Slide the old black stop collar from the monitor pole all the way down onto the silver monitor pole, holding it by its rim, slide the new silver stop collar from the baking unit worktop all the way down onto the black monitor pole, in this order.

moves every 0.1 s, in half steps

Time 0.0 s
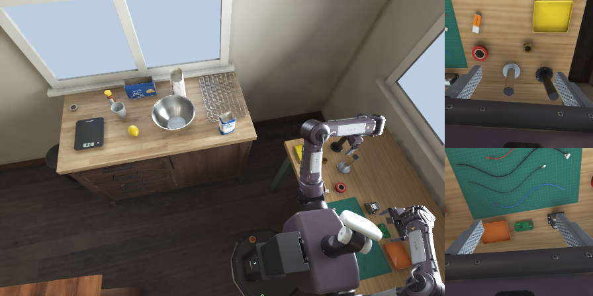C561 R706796305500600500487500599110e657703240 L673785411500600500487500599110e603712382

R498498496 L498498496
L498498496500516500500
L497498499500540500500
L497498499500566500500
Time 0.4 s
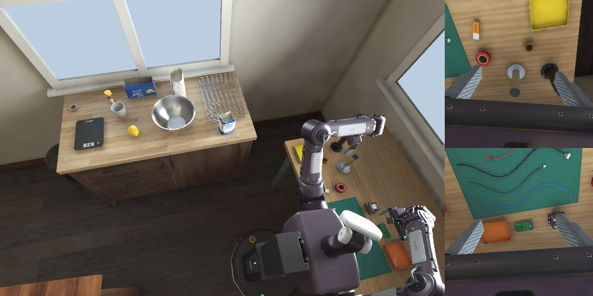C561 R706796305500600500487500599110e657703240 L673786411500600500508500600110e603711381

L498498496500588500500
L498498496500600500500
L498498496502604499500e504492491
L496498497502604499500e503500501
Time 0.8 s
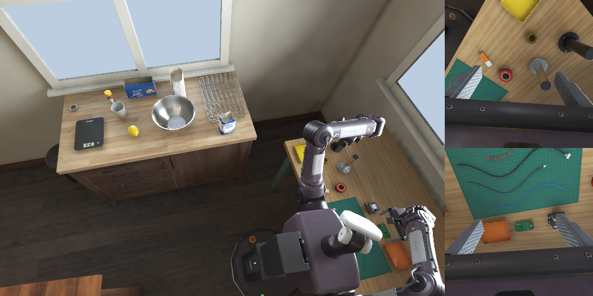C561 R706796305500600500487500599110e657703240 L673786411500600500575500566110e604708378

R497500499 L497498499499604498500e505500502
L499498498500604500500e505504504
L498498496500604500500e505502502
L498498496500604500500e505502502
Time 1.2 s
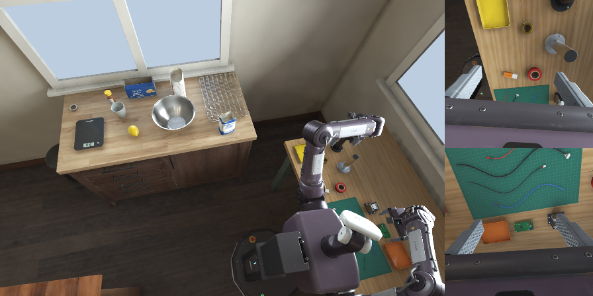C561 R706796305500600500487500599110e658703240 L673786411500600500600500492110e604708378

L498496496500602500500
L498496496500602500500e505500502
L496498497500604500500e503506510
L497500499499594498500e503504505
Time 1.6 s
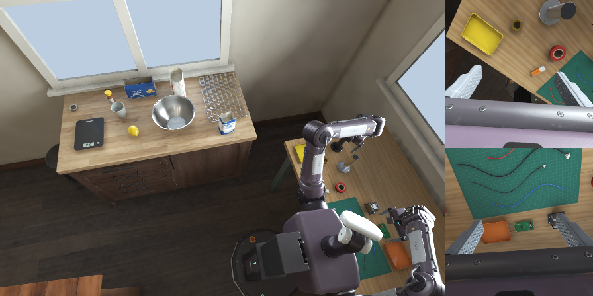C561 R706796305500600500487500599110e658703240 L673785411500600500565500424110e604708378

L497498499500580500500e506498499
L500504504503554496500e497510513
L505514513503526489500
L507526526502514481500
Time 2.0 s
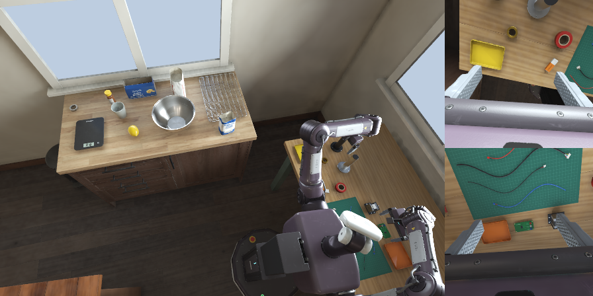C561 R706796305500600500487500599110e658703240 L674788413505600501535499406110e601710380

L508536541502512474500
L511546548504514469500
L514548549506516468500
L515546551506516468500
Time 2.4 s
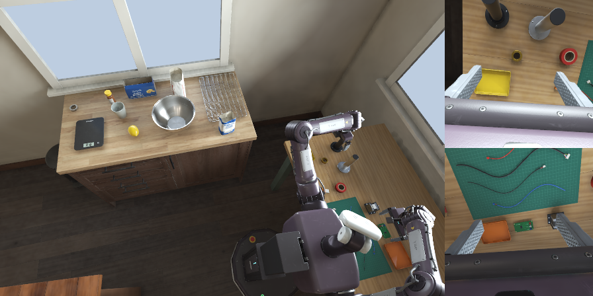C561 R706796305500600500487500599110e658703240 L677798425528596501523495403110e590721388

L514546549505516466500
L515548546505516466500
L514548545506516468500
L512552545506514468500
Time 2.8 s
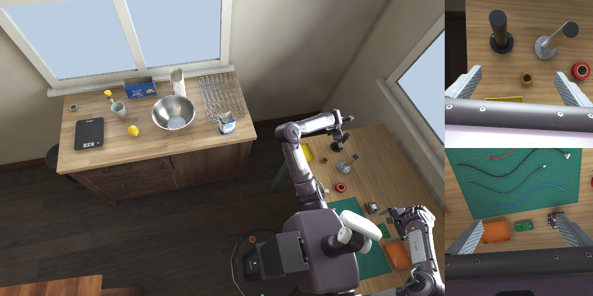C561 R706796305500600500487500599110e658703240 L681809435551586499509494401110e582733393

L510558546505514466500
L510562546505516466500
L508564543505516466500
L508566538506516468500
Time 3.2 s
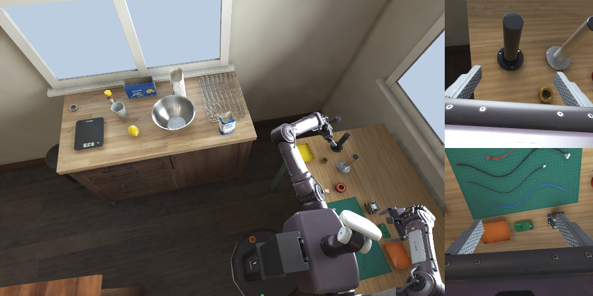C561 R706796305500600500487500599110e658703240 L684824446571570494496496400110e581745398

L508564537504514469500
L506550529502512474500
L503534519503508483500
L500518509503504489500
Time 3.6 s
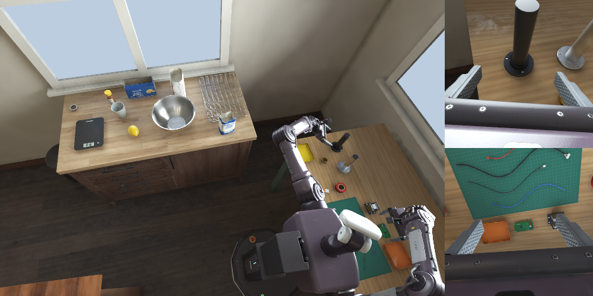C561 R706796305500600500487500599110e658703239 L686835452581558489487500401110e585755402

hold
hold
hold
hold
hold
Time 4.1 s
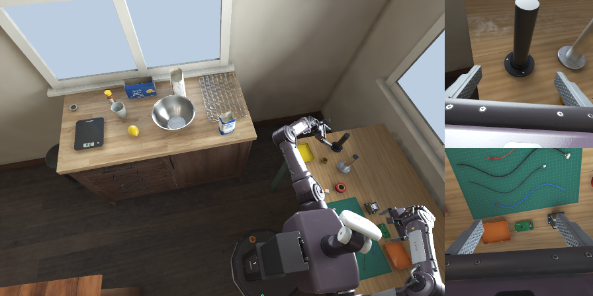C561 R706796305500600500487500599110e658703239 L686835452581557489487500401110e585756403

hold
L496496497
hold
hold
L501500497500500500493
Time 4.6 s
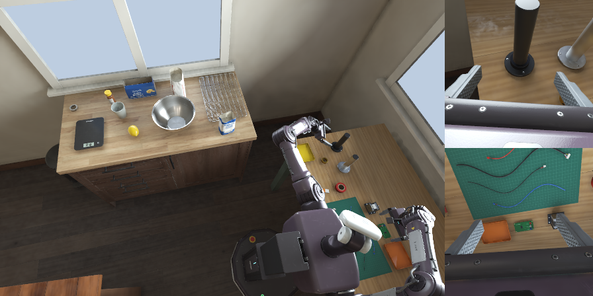C561 R706796305500600500487500599110e658703239 L685835452581557489487500401110e585756403

L513512495
L529528492500500500477
L551546485
L563558483500500500472
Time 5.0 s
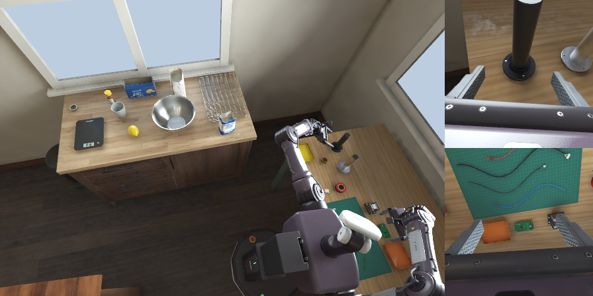C561 R706796305500600500487500599110e658703240 L692841450581557489487500401093e591760405

L562554484
L553542489
L540530491
L532522493500498500488
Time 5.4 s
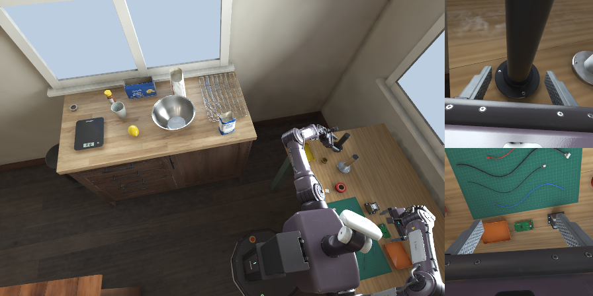C561 R706796305500600500487500599110e658703239 L704852448581557489486500401080e601769407

L522514495
L513510495
L505504497
hold
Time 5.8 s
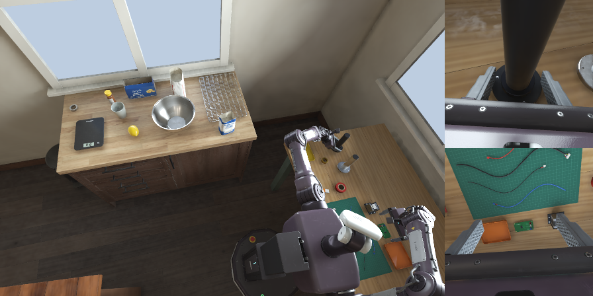C561 R706796305500600500487500599110e657703239 L708855447581557489487499401068e604771407

hold
L497496499502500499460
L499496498502500499460
L498498496500500500460
hold
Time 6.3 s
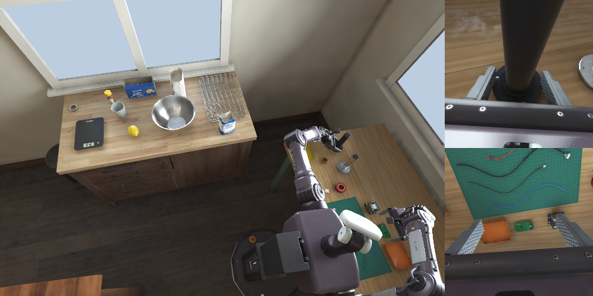C561 R706796305500600500487500599110e657703239 L708855447581557489487500401068e604771407

hold
hold
hold
L499496498500500500460
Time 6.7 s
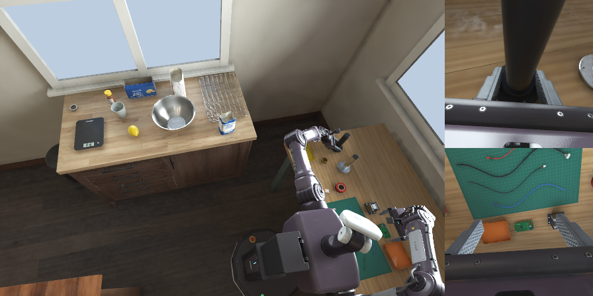C561 R706796305500600500487500599110e657703239 L708855448581557489487500401049e604771407

L498496496500502500490
L498496496500500500490
L498496496500500500490
hold
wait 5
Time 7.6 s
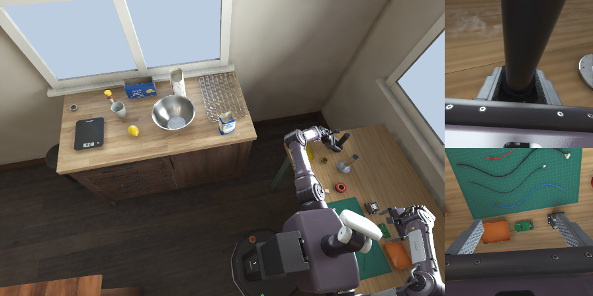C561 R706796305500600500487500599110e657703239 L708855448581557489487500401049e604771407

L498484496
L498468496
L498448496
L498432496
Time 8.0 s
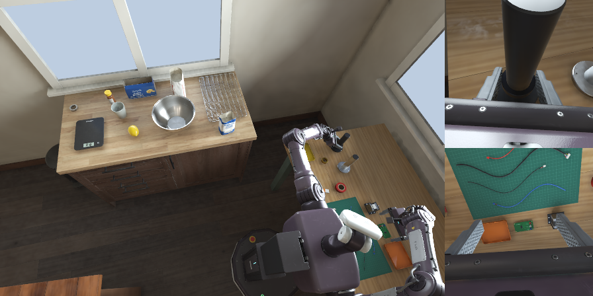C561 R706796305500600500487500599110e657703239 L708847448581557489487500401049e601769407

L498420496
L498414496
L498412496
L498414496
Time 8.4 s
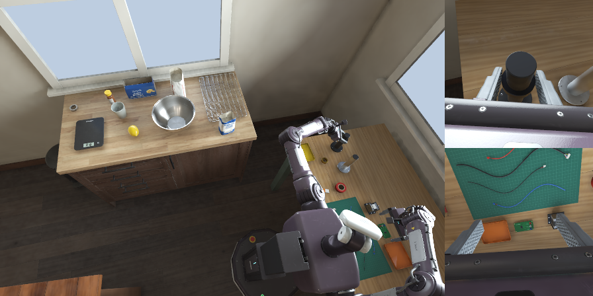C561 R706796305500600500487500599110e657703239 L708829448581557489487500401049e595763406

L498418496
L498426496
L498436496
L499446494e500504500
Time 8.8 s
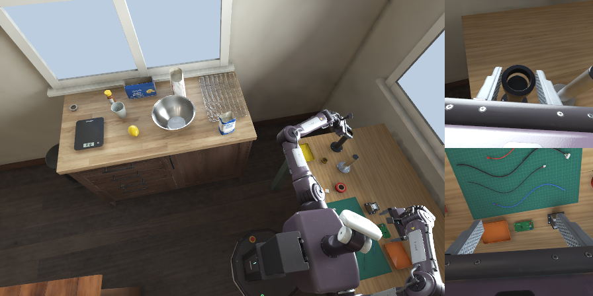C561 R706796305500600500487500599110e657703239 L708814447581557489487500401049e592760405

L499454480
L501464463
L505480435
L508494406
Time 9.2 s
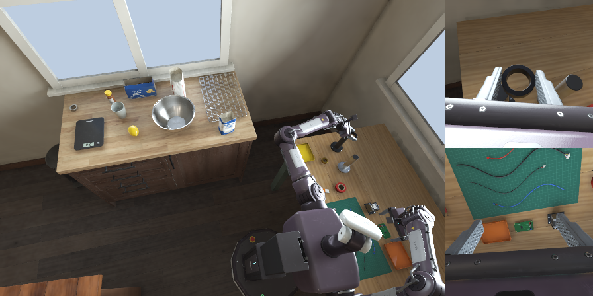C561 R706796305500600500487500599110e658703239 L709808437581557489487500401049e588759404

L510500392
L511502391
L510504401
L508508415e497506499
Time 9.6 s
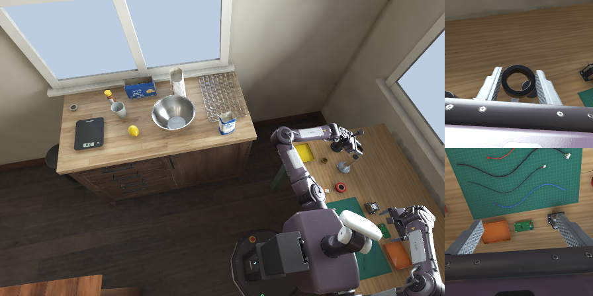C561 R706796305500600500487500599110e658703240 L712810414581557489487500401049e582757402

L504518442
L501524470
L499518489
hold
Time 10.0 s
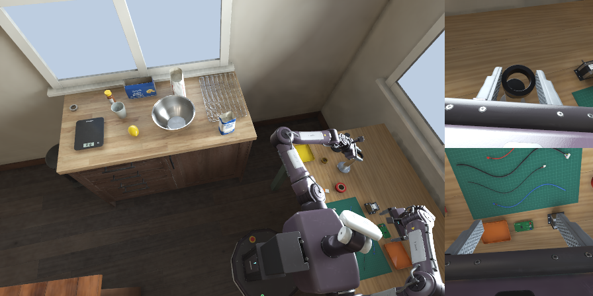C561 R706796305500600500487500599110e658703240 L712814409581557489487500401049e582757402

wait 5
L498496496
hold
hold
hold
L496502500
L494508501
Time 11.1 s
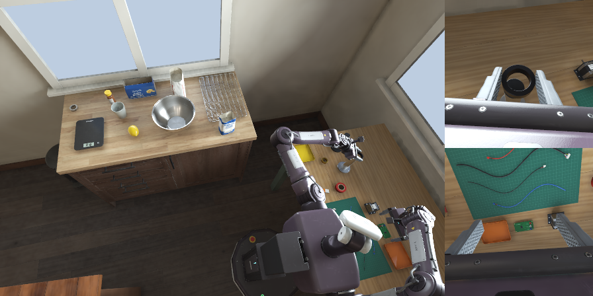C561 R706796305500600500487500599110e658703240 L712814409581557489487500401049e582757402

L493510504
L495510503
L496510500
L496512497
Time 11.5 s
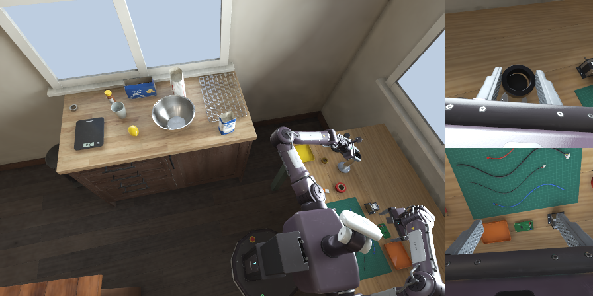C561 R706796305500600500487500599110e658703240 L711817410581557489487500401049e582757402

L498514496
L497524495
L497538495
L497556495
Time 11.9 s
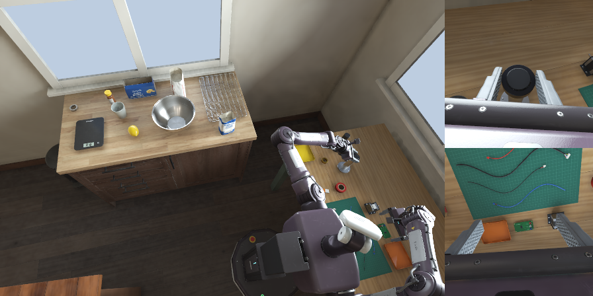C561 R706796305500600500487500599110e658703240 L712823410581557489487500401049e584758402

L497566495
L497572495
L497574495
L497574495
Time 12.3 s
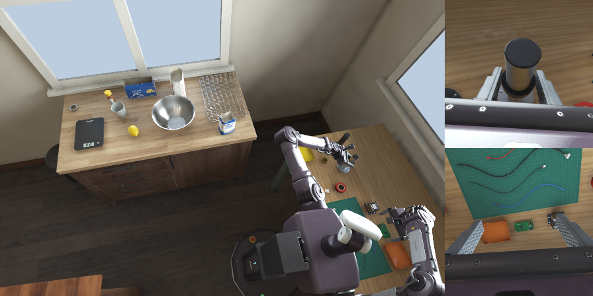C561 R706796305500600500487500599110e658703240 L712839410581557489487500401049e590761404

L497568495
L497558495
L497540495
L497526495
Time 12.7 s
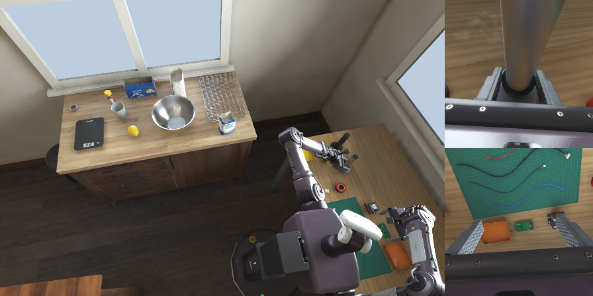C561 R706796305500600500487500599110e658703239 L712852410581557489487500401049e595764406

L497518495
L497514495
L497508495
hold
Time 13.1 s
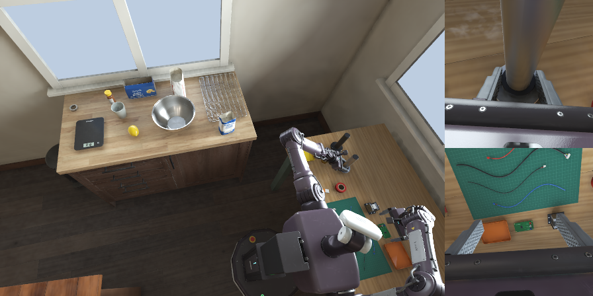C561 R706796305500600500487500599110e658703239 L712855410582557489487500401049e597766406

hold
E509499
E533496
E564492
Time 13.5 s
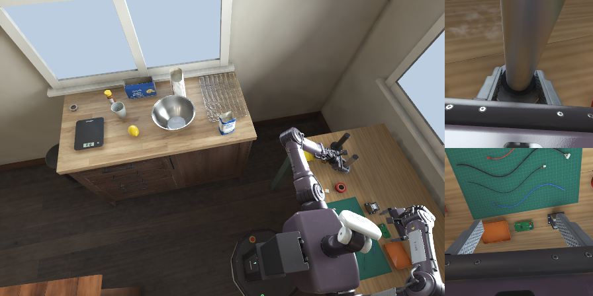C561 R706796305500600500487500599110e658703240 L712855410582557489487500401049e597766406

E590489
E600488
E588490
E558494
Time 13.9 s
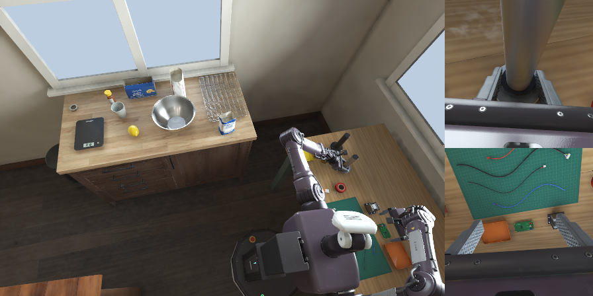C561 R706796305500600500487500599110e658703240 L712855410582557489487500401049e597766406

hold
hold
hold
hold
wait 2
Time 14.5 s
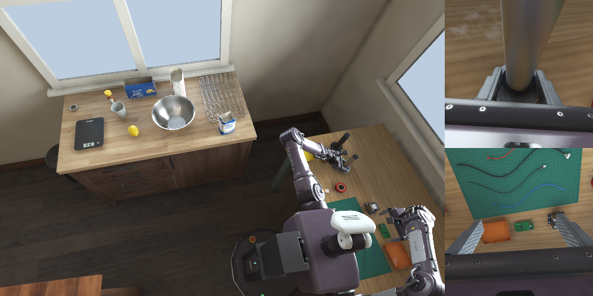C561 R706796305500600500487500599110e658703240 L712855410582557489487500401049e597766406

L496504496500500500531
hold
hold
hold
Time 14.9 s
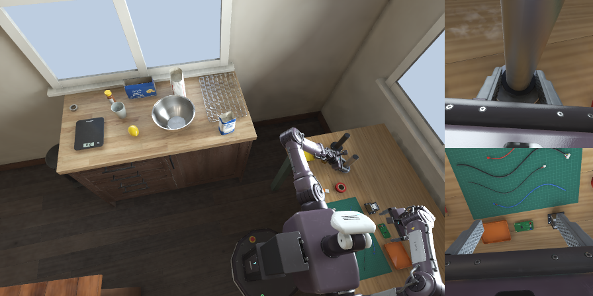C561 R706796305500600500487500599110e658703240 L711855410582557489487500401051e597766406

hold
L500498498
hold
hold
L498496500
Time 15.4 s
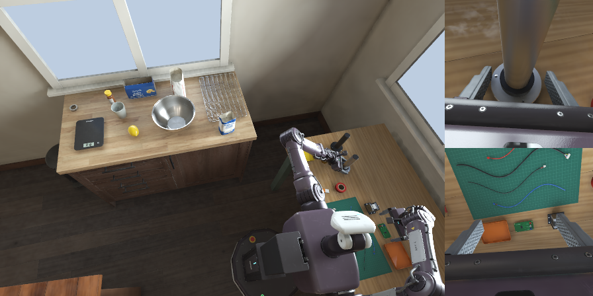C561 R706796305500600500487500599110e658703240 L711855409581557489487500401080e597766406

L486488501
L470474502
L448454503e451472487
L433438506
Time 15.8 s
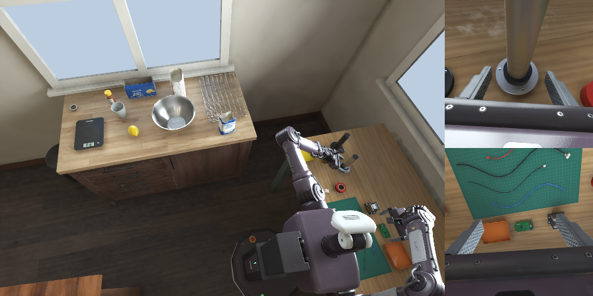C561 R706796305500600500487500599110e658703240 L703848411582557489487500401080e590761405

L439420506
L452408503
L466400500
L474398494
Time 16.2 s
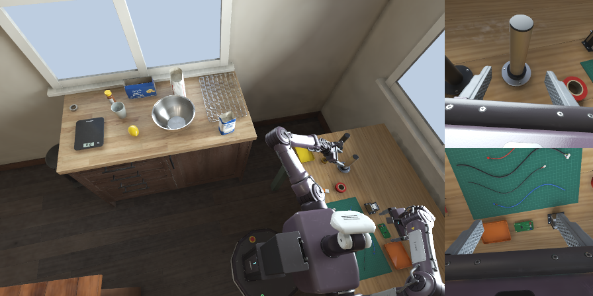C561 R706796305500600500487500599110e658703240 L693828412582557490487500401080e575750397

L491398481
L508402466500502500500
L529416450500504500500e490496493
L544430437500504500500e509508509
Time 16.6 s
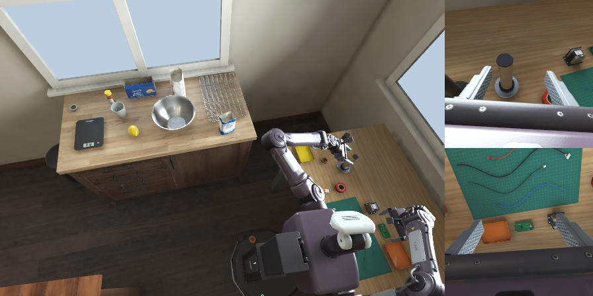C561 R706796305500600500487500599110e658703240 L697808403581557488486500401080e569746392

L555438432500504500500e525514522
L557440430500504500500
L557442428500504500500
L555442428500504500500
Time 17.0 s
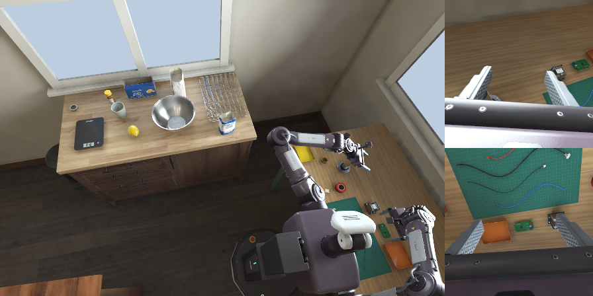C561 R706796305500600500487500599110e658703240 L710796388581557486483500402080e576749397

L555442428500504500500
L557442428500504500500
L559442428
L557444430500502500500
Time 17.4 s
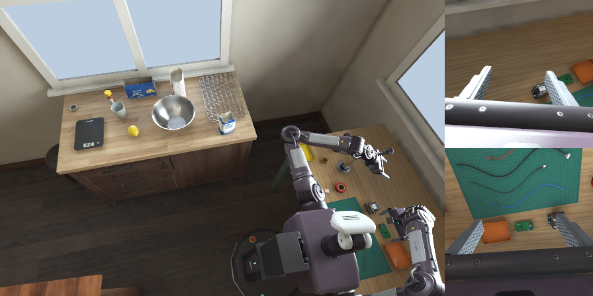C561 R706796305500600500487500599110e658703240 L723783372580557484480500402080e595759406

L553446433500504500500
L548450437e644568498
L536460448502502500500e611532487
L523472463502502500500e565510490
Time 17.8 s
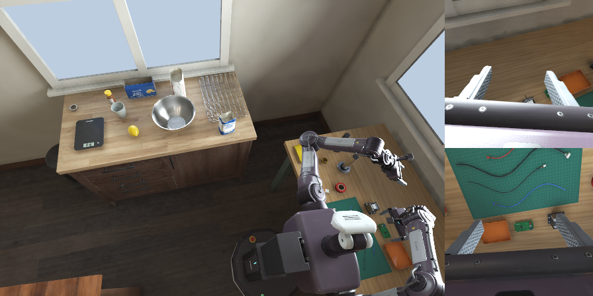C561 R706796305500600500487500599110e658703240 L732774360580557482478500402080e623773406

L509486481
hold
hold
hold
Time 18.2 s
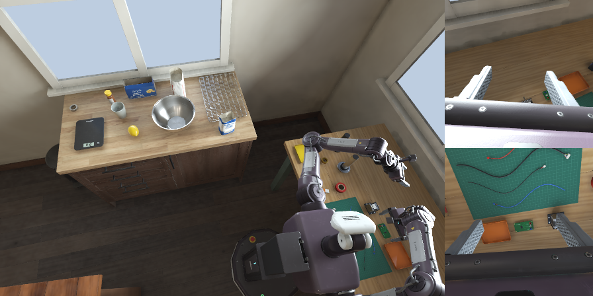C561 R706796305500600500487500599110e657703240 L733773359580558482478500402080e627773405

L498498496
hold
B500501502
B499503507
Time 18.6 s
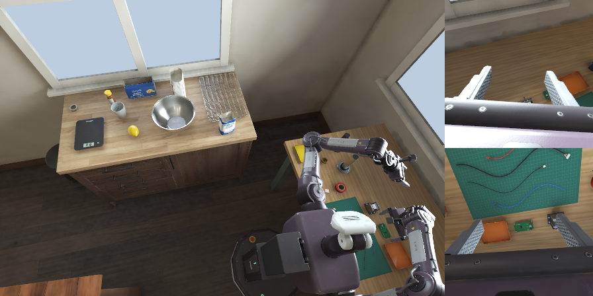C561 R706796305500600500486500599110e657703240 L733773360580558482478500402080e627773405

B497505514
B495509523
B494512532
B493515539
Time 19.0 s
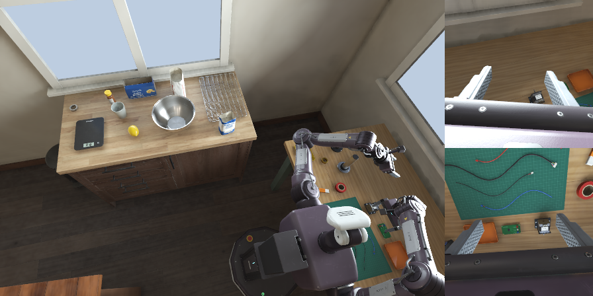C561 R700796318500600500479500598110e657703247 L723773374581558489486500401080e616773410

B491517546
B489520552
B488522558
B487524564
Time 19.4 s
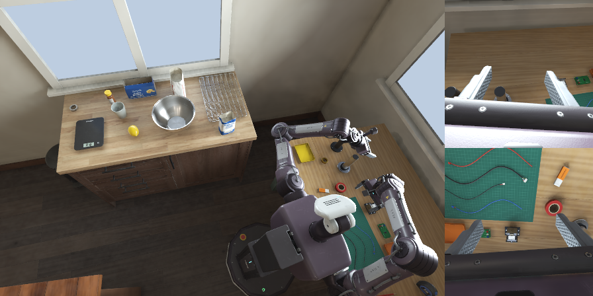C561 R688796339500600500465500594110e655703264 L702773398582558501501500400080e588773419

L497498497 B486526569
B485527573
B485528576
B484529578
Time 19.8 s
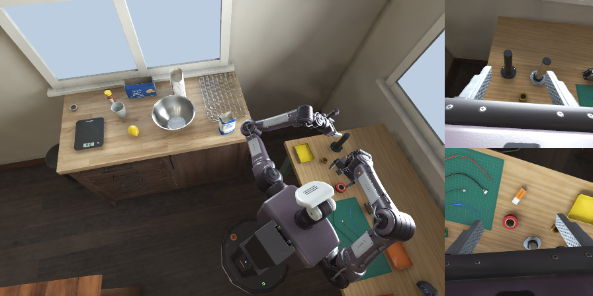C561 R659796371500600500442500582110e647703287 L658773432579558521526500403080e548773423

B483530580
B483530581
B483530581
B484529580
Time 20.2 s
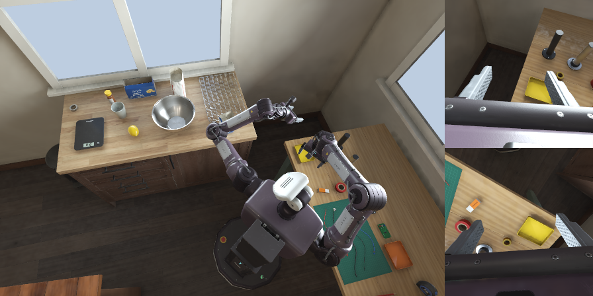C561 R623796395500600500424500565110e633703311 L607773453571558540549500413080e503773418

B484529578
B484528575
B485527572
B487525568
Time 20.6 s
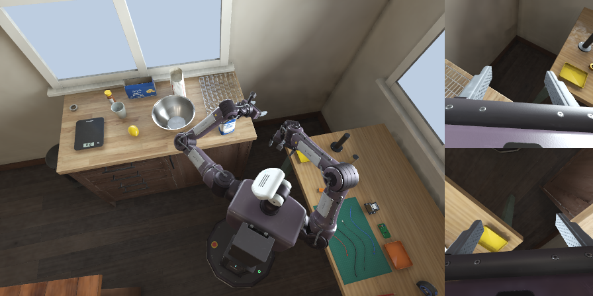C561 R586796408500600500411500546110e615703328 L557773461560558555568500426080e463773403

B488523563
B488521557
B490519550
B492517544
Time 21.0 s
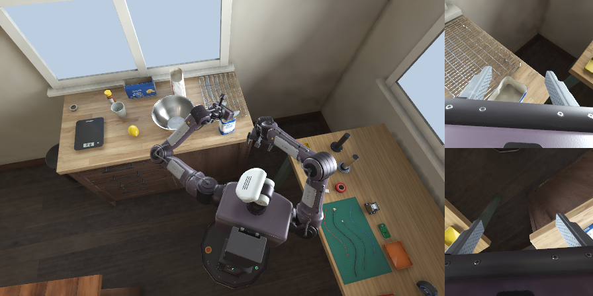C561 R561796412500600500405500532110e598703339 L524773460551558564578500437080e436773385

B493514537
B494511529
B496508521
B498505513
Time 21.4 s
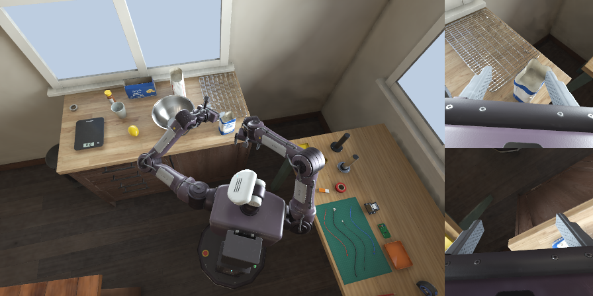C561 R543796412500600500402500522110e589703343 L502773456545557569584500445080e423773374

hold
hold
hold
hold
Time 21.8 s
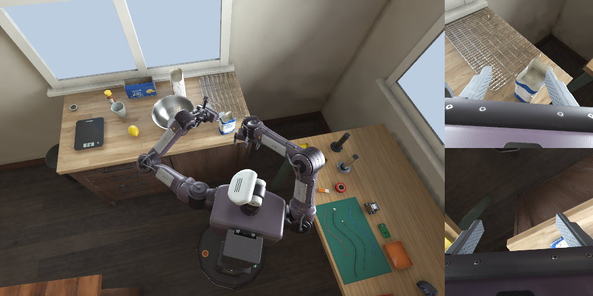C561 R544796412500600500402500522110e588703344 L502773456544558569584500446080e422773373

hold
hold
B500503501
B501509502
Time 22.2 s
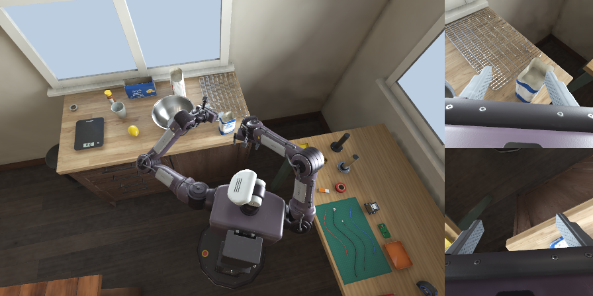C561 R542796412500600500402500522110e587703344 L501773456544558569584500446080e421773373

B501516504
B501523506
B502529508
B503534509
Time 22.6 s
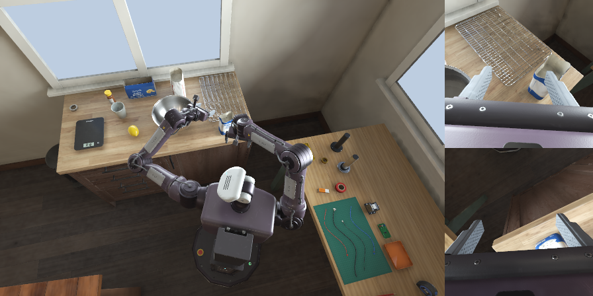C561 R529796415500600500402500520110e577703348 L487773459543558570585500448080e411773373

B503539510
B503544512
B503548513
B503551514
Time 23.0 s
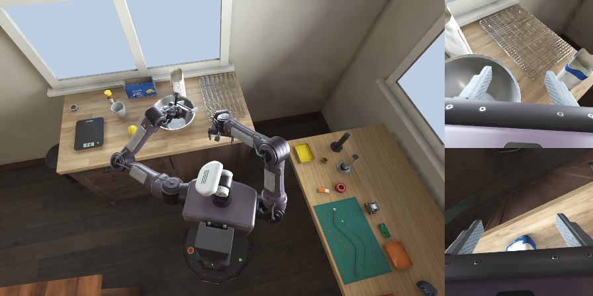C561 R506796421500600500401500516110e557703354 L462773462540558571587500451080e390773374

B503554514
B503556515
B503557515
L504498497 B504558515
